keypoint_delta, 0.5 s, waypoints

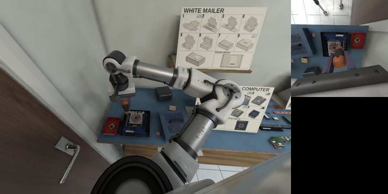R -101 376 320, 1 100 0, -98 1 -18, 31. Base. Head -16 45. Camera 620, 0 71 71, 100 0 0

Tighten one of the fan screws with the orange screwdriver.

R499506500482500466516500534 E500500
